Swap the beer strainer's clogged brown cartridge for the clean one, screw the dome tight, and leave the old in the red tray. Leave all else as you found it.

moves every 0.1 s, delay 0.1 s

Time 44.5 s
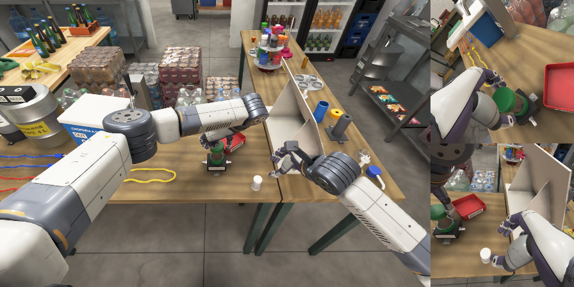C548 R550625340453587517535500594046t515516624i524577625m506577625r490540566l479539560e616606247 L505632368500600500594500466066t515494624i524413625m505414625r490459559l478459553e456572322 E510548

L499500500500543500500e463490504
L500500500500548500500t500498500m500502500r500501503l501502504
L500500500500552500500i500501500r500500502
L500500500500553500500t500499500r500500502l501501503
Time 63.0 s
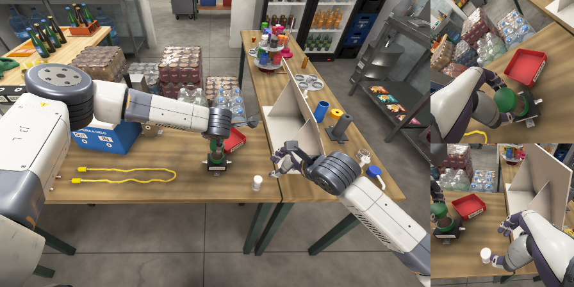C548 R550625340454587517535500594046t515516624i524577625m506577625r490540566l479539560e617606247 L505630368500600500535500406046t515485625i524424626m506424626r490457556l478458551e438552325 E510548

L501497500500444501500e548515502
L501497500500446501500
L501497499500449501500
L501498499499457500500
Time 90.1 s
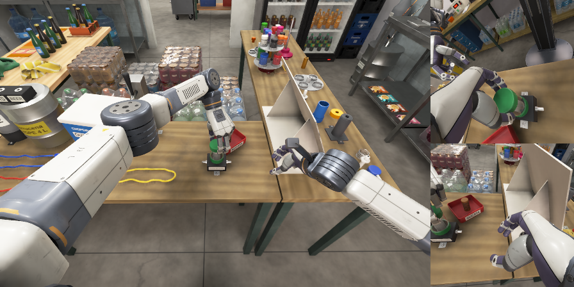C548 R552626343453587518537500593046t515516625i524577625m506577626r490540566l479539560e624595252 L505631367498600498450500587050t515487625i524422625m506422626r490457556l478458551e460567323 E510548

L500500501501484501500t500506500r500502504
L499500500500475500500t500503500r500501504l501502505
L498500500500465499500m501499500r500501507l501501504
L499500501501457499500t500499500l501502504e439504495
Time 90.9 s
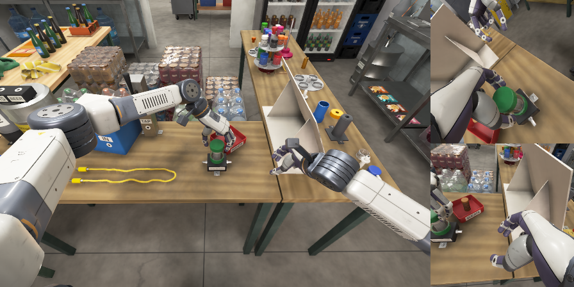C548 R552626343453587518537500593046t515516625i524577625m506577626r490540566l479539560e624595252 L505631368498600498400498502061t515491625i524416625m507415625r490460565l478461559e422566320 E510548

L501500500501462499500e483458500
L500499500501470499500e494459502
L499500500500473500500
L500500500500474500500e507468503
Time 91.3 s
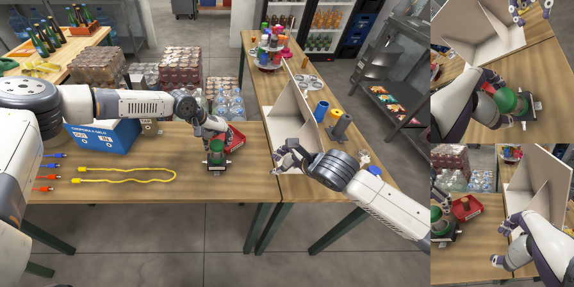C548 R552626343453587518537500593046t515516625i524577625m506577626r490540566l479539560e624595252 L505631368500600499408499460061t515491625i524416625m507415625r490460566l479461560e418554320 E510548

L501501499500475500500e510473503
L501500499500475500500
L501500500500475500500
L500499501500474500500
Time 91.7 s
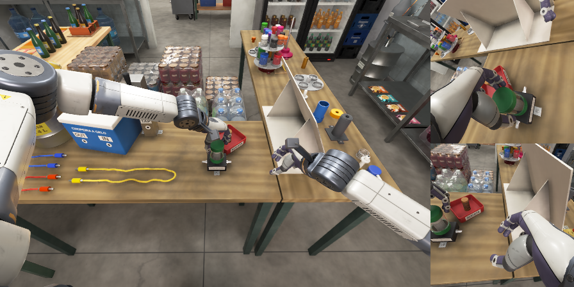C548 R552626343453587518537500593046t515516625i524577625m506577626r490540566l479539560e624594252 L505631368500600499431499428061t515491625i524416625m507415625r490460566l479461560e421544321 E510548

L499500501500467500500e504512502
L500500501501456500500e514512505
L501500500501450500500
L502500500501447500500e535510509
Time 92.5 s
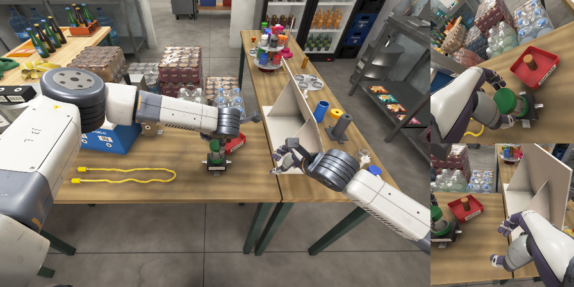C548 R552627343453587518537500593046t515516625i524577625m506577626r490540566l479539560e624595252 L505631368501600500553500415061t515491625i524416625m507415625r490460566l479461560e442554326 E510548

L501501499500449501500
L501502499500451501500i499502500m500501500e540516497
L500501500499459501500t500490500i499506500m500505500
L500500500499467500500
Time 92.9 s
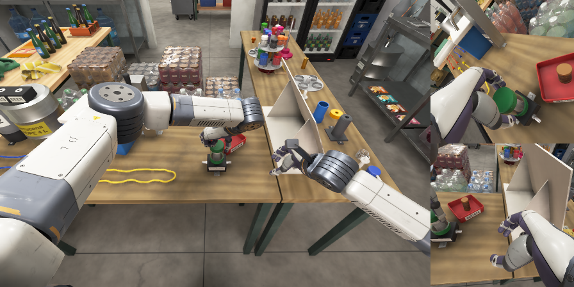C548 R552626343453587518537501593046t515516625i524577625m506577626r490540566l479539560e624595252 L505631368500600500595501468058t515490625i524418625m507416626r490460566l479461560e458560325 E510548

L500500499500479500500t500496500i500505500m500505500
L500500499500490500500t500502500i500504501m500505500
Lt501492499i500504500m500504499r500500499
L500500500t502474494i499512498m499511497r500500497l500500498
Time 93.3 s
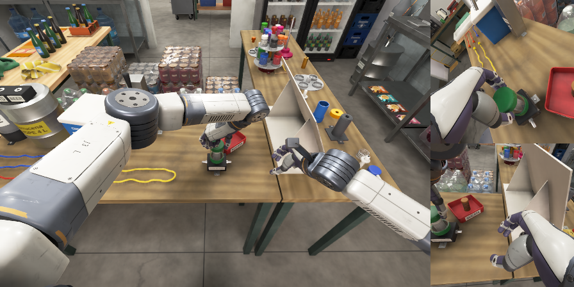C548 R552626343453587518537500593046t515516625i524577625m506577626r490540566l479539560e624594252 L505631368500600500599500487048t515486625i524422626m507422626r490460566l479461560e462562324 E510548

Lt504460487i498519495m499518494l501500497
L500500500500503500500t503466490i498516496m499515495r500500497
L499500500500512500500t503470492i498517497m500515496r500500497l501499497
L499500500500522500500t502475494i499514498m500513497r500500497
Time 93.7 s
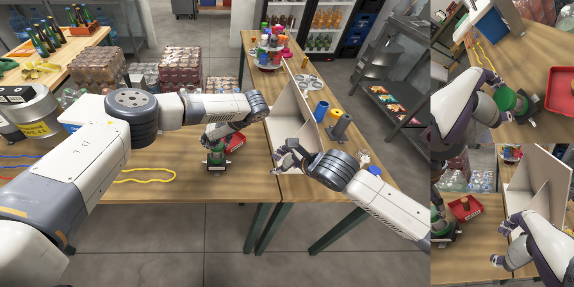C548 R552626343453587518537500593046t515516625i524577625m506577626r490540566l479539560e624595252 L505631368500600500599500483044t515482624i523422625m506423625r490460563l479461557e462562324 E510548

L499500501500534500500t501480496i499511499m500510498r500500497l500500498e475487504
L500500501500542500500t500485498i499509499m500507499r500500497l500500498
L500500501500549500500t500489498i499506499m501505499l500500498e462482503
L500500501500552500500t500491499i500505499m501504499r500499497l500499498
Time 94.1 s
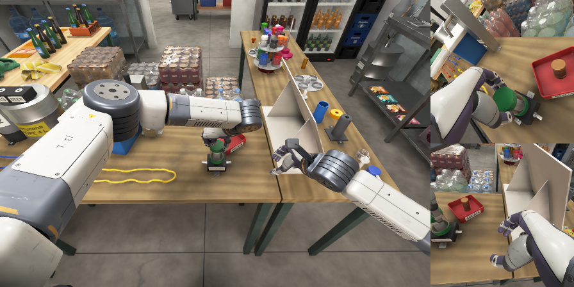C548 R552627343453587518537500593046t515516625i524577625m506577626r490540566l479539560e624595252 L505632368499600500572500431046t514484624i523423625m506423625r490460559l479460554e449557326 E510548

L500500500500553500500t500492499i500504499m501503499l500499498e458483499
L500500500500553500500t501489499i500506500m500505499
R500500500 L500500500499553500500t501484498i499507500m500507499r500499499l500499499e456488493
L500500500499553499500t501481497i499509499m500508498e460488492
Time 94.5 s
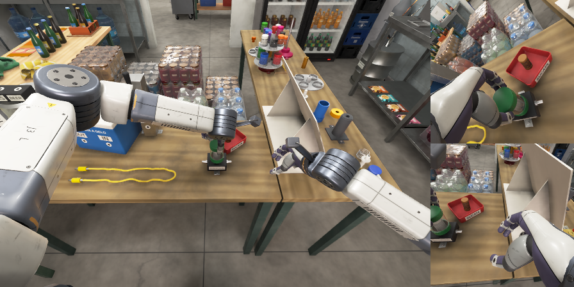C548 R552626343453587518537500593046t515516625i524577625m506577626r490540566l479539560e624594252 L505631368499600500505500400046t514484625i524423626m506423625r490459557l478459552e432550324 E510548

L500501500499553499500t501482497r499498499
Re500501500 L500501500500551499500t501484497m500507498e475487492
L500501500500540499500t501486498i499507499
L500500500499529500500t501487498m500506499e500482499
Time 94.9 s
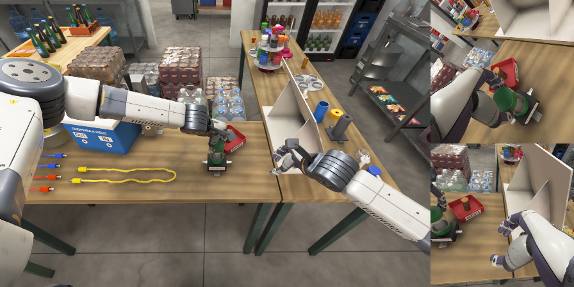C548 R552627343453587518537500593046t515516625i524577625m506577626r490540566l479539560e624595252 L505632368499600500440500420046t514483624i524423626m506423625r490457556l478458551e422545321 E510548

L500500500499524500500
L500501500500523500500t501488498
L500500500500523500500
L500500501500523500500e493517499
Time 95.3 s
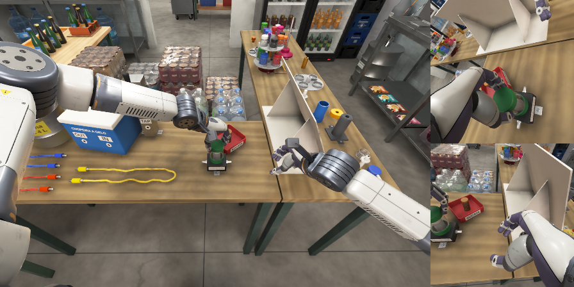C548 R552626343453587518537500593046t515516625i524577625m506577626r490540566l479539560e624595252 L505631368499600500417499444046t515484624i524423626m506423625r490457556l478458551e422541322 E510548

Re500499500 L501500501500523500500t501486498i499508499m500507499e486535497
L500500500500523500500e486542495
L500500500500524500500t500484498e494540496
L500500500500531500500e504544497
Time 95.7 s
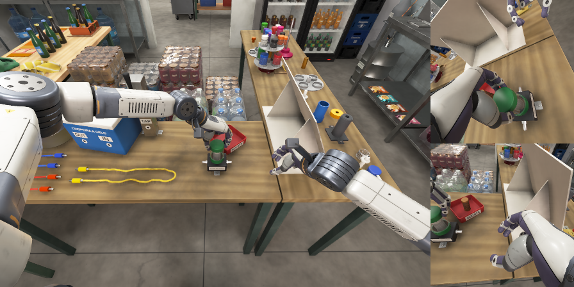C548 R552626343453587518537500593046t515516625i524577625m506577626r490540566l479539560e624594252 L505631368499600500405499469046t515484624i523423625m506423625r490457556l478458551e419551321 E510548

L500500500500540500500
L500501500500547500500t499486498i499507499m501505499
L500501500500551500500t499488498
L500501500500551500500t499489498i500506499
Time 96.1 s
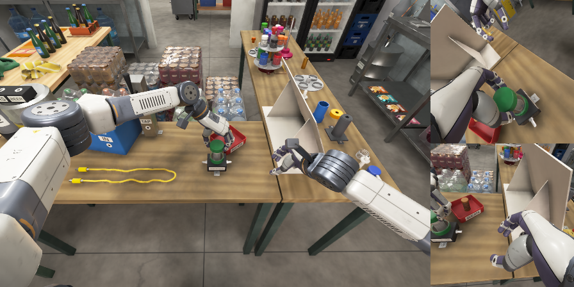C548 R552627343453587518537500593046t515516625i524577625m506577626r490540566l479539560e624595252 L505632368500600500406500534046t515484625i524423626m507423625r490457556l478458551e430568322 E510548

L500501500500549500500m500505499
L500500500500543501500
L500500500500535501500t501486498i499507499m500506498
L500500500500524501500t500493499i499503499m500503499
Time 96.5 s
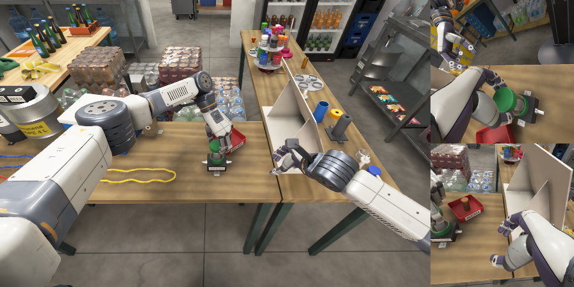C548 R552627343453587518537500593046t515516625i524577625m506577626r490540566l479539560e624595252 L505632368501600499443501582046t514484624i524423625m507423625r490457556l478458551e453568324 E510548

Lt500499500i500499500m500500501
Lt500502500i500497500m500497500
L500500501501498501500t500503500i500495500m500495500
L500500501501492501500t500506500i500493500m500492500r500501502l500501501
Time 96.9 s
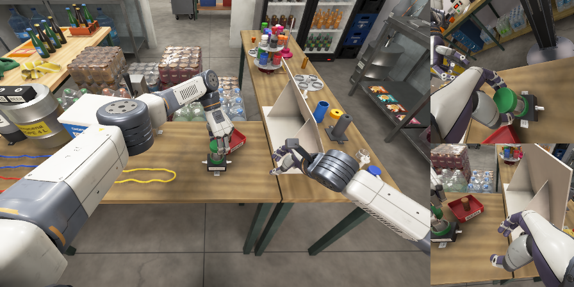C548 R552627343453587518537500593046t515516625i524577625m506577626r490540566l479539560e624595252 L505632368500600499450501586051t514487624i524421625m507421625r490457556l478458551e457568323 E510548

L500500501501483501500m500494500r500500504l500500503e470499502
L499500500500472501500t501503500m500497500r500501504l500501504
L498500500500462500500r500502507
L499500500500455499500l501503504e439499493
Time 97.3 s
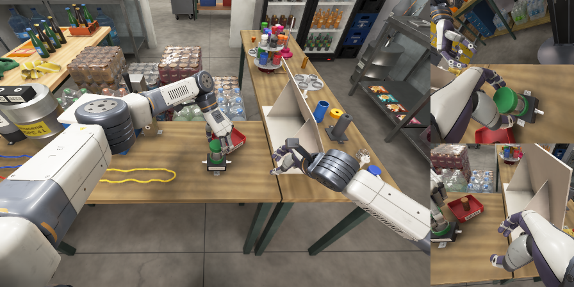C548 R552626343453587518537501593046t515516625i524577625m506577626r490540566l479539560e624594252 L505632368499600500428499569061t515491624i524415625m507415625r490458560l478459555e447567324 E510548

L499499500501450499500r500501504l501502503
L500499500501449500500r500500502l501501503
L501499500501452499500e461483492
L501499500501456499500r500500501l501500502e476465498
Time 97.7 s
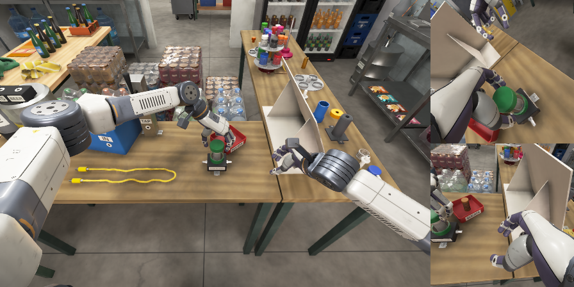C548 R552626343453587518537500593046t515516625i524577625m506577626r490540566l479539560e624594252 L505632368499600500400499499061t515491624i524415625m507415625r490460565l478461559e421564320 E510548

L500500499500463499500e490454502
L500500499500470499500
L500500500500474500500
L500501500500475500500
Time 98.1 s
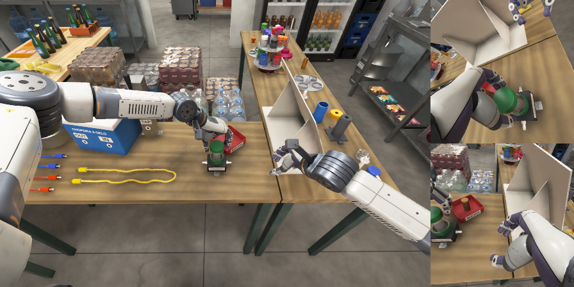C548 R552627343453587518537500593046t515516625i524577625m506577626r490540566l479539560e624595252 L505633368499600500411499455061t515491624i524415625m507415625r490460566l479461560e419549321 E510548

L500500500500475500500
L501500500500474500500
L501499500500474500500
L501499500500473499500
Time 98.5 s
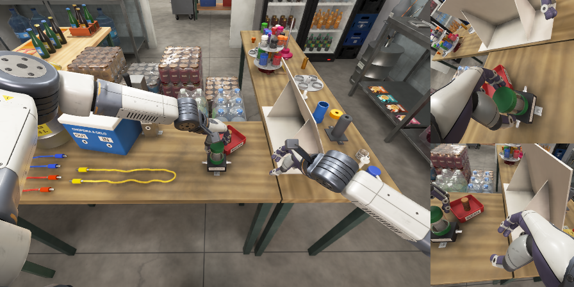C548 R552627343453587518537500593046t515516625i524577625m506577626r490540566l479539560e624595252 L505632368499600500429499430061t515491624i524415625m507415625r490460566l479461560e421544321 E510548

L500500501500465499500
L500500501500455500500e516515505
L501500501501449500500e528510508
L501499501501447501500
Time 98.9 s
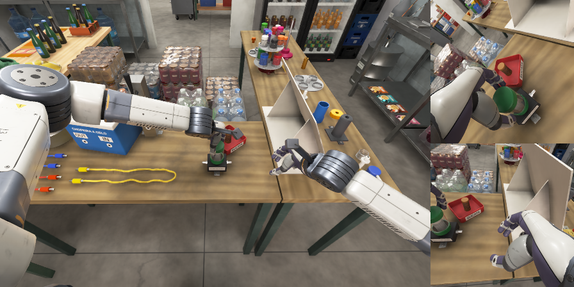C548 R552626343453587518537500593046t515516625i524577625m506577626r490540566l479539560e624595252 L505632368500600500484500401061t515491624i524415625m507415625r490460566l479461560e427550323 E510548

L501500500500447501500e542511508
L500501499500446500500
L500501499500446500500e546514504
L500501499499447501500
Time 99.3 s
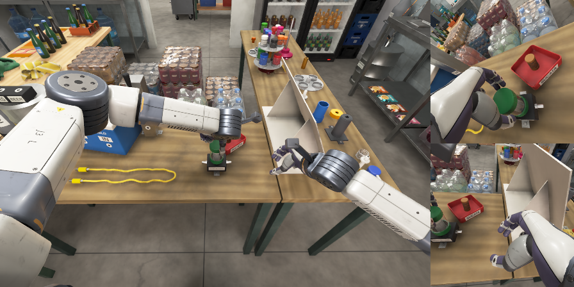C548 R552626343453587518537500593046t515516625i524577625m506577626r490540566l479539560e624594252 L505632368500600501557500418061t515491624i524415625m507415625r490460566l479461560e443555326 E510548

L501500500499450501500
L501500499499453501500t500496500i500504500m500504500
L500501499500460500500t500495500i500505500m500505500e532511496
L500500499500468500500t500495500i500505500m500505500
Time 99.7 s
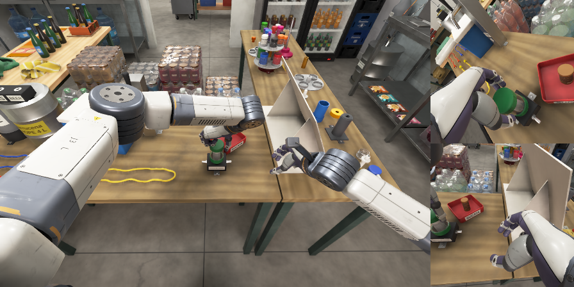C548 R552626343453587518537500593046t515516625i524577625m506577626r490540566l479539560e624594252 L505631368500600500595500470055t515489624i524418625m507418626r490460566l479461560e458561324 E510548

L500500500500481500500t500495500i500505500m500505500
Lt500496500i500505500m500505500
L500500500500499500500t500496500
Lt501489499i499505500m500506499r500500499l500500499
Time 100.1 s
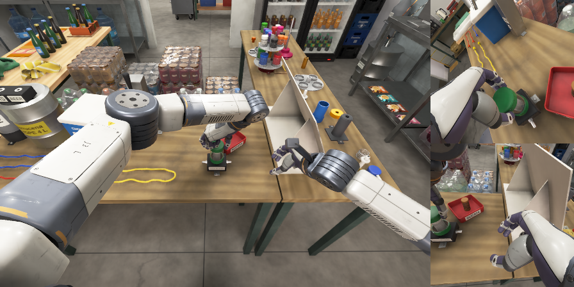C548 R552626343453587518537500593046t515516625i524577625m506577626r490540566l479539560e624594252 L505631368500600500599500486048t515485624i524423625m507422626r490460566l479461560e462563324 E510548

Lt502473494i498512498m499512496r500500497l500500498
L500500500500504500500t503465491i498516497m499516495l501500497
L500500500500514500500t502471492i499514497m499514495r500500497
L500500500500525500500t502474494m500514496r500500497l501499497
L500500500500536500500t501479496i499512498m500512497
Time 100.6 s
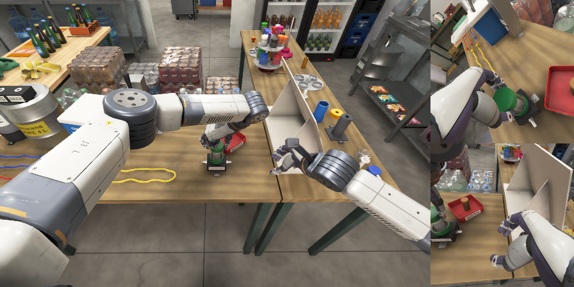C548 R552626343453587518537500593046t515516625i524577625m506577626r490540566l479539560e624594252 L505632368500600500597500474044t516483624i524423625m506423625r490460563l479461557e458561324 E510548

L500500500500544500500t500483497i499510499m501509498r500500497l500500498e467484504
L500500500500549500500t500487498i499507499m500507498r500500497l500500498
L500500500500552500500t500490499i499506500m500506499l500500498e460482501
L500501500500553500500t500492499i499505499m500505499r500499497l500499498
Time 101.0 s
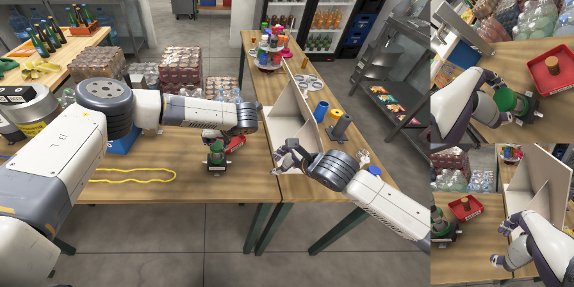C548 R552626343453587518537500593046t515516625i524577625m506577626r490540566l479539560e624595252 L505632368499600500562500422046t515484624i524423625m506423625r490460559l479461554e444555326 E510548

L500500500499553500500t500491499l500499498e455487495
L500500500499553500500t500490499i500506499e457486493
L500501500500554500500t500487498i500507499m500507498r500499499l500499499
L500501500500553499500t500484497i499508499m500508498l500499499e467489492
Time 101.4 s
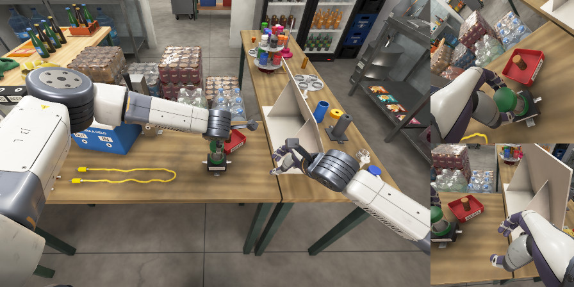C548 R552626343453587518537500593046t515516625i524577625m506577626r490540566l479539560e624594252 L505631368499600500491500400046t515484624i524423625m506423625r490459557l478459552e427550323 E510548

Re501498499 L500501500499549499500r500499499e479483494
L500500500499537499500r500499499e493479497
L500500500500528500500t501486498i499509499
L500501500500523500500
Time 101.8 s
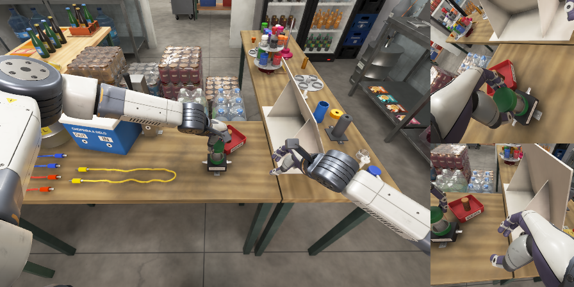C548 R552626343453587518537500593046t515516625i524577625m506577626r490540566l479539560e624594252 L505632367499600500435500424045t515483624i524423625m506423625r490458556l478459551e422543321 E510548

L500500500499523500500
L500500501499522500500e499504500
L500500501500522500500e489525498
L500500500500523500500
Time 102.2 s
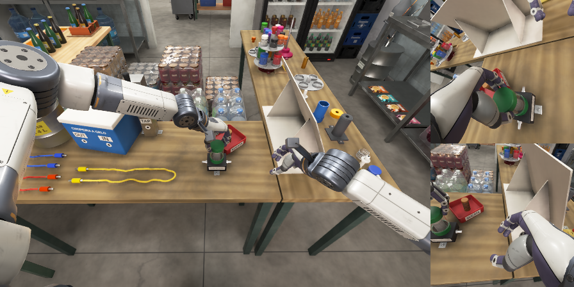C548 R552626343453587518537500593046t515516625i524577625m506577626r490540566l479539560e624594253 L505632368499600500414499448046t515484624i524424625m506424625r490458556l478459551e421545321 E510548

L499500500500524500500t500486498i499507499m501507499r499499500e490539496
L500500500500525500500e494541495
L500500500500532500500t500487498m500506499e504544496
L499501500500541500500i500506499
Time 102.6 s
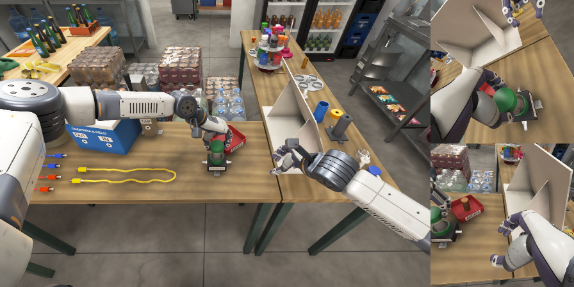C548 R552626343453587518537500593046t515516625i524577625m506577626r490540566l479539560e624594252 L505632368499600500402499480046t515484624i524424625m506423626r490457556l478459551e419561320 E510548

L499501500500548500500t500488498
L500501500500552500500
L500501500500552500500
L500501500500549500500t500487498i499507499
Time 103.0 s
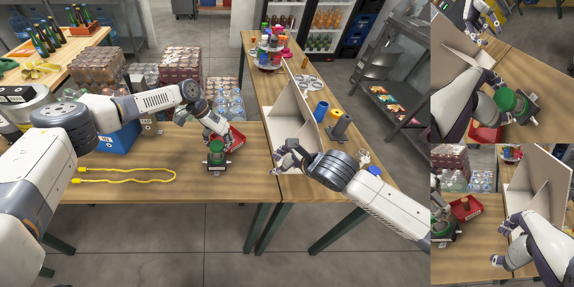C548 R552626343453587518537500593046t515516625i524577625m506577626r490540566l479539560e624594253 L505632368500600500411500546046t515484624i524423625m506423626r490457556l478459551e437568323 E510548

L500500500500542501500t500486498i499508499m500507498
L500500500500533501500t500487498i499507499
L500500500501521501500t500494500i500503500m500503500
L500500500501509501500t500501500i500499500m500499500
